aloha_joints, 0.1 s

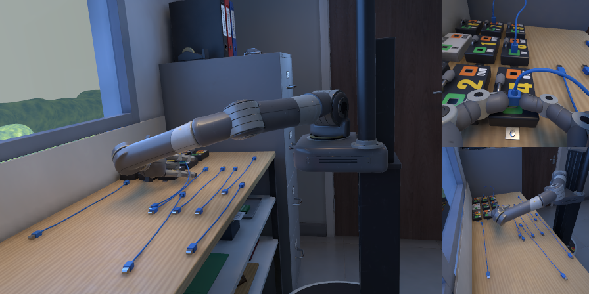R joints -62 86 -70 65 -141 -100 44, 655 101 45, 1 -93 -36, -100 -2 3, 12, tips 0 -20 158, 30 107 170, 0 15 160, -30 110 168. Torso joints 709. Base. Camera -11 1330 378, 33 -92 -19, -94 -32 -9
[-1.082, 1.505, -1.220, 1.134, -2.465, -1.752, 0.771, 0.08, 0.000, -0.020, 0.158, 0.030, 0.107, 0.170, 0.000, 0.015, 0.160, -0.030, 0.110, 0.168, 0.709, 0.000, 0.000, 0.000]

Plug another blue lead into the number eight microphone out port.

[-1.082, 1.497, -1.216, 1.143, -2.462, -1.738, 0.761, 0.16, 0.000, -0.025, 0.158, 0.030, 0.123, 0.159, 0.000, 0.024, 0.160, -0.030, 0.125, 0.157, 0.709, 0.000, 0.000, 0.000]
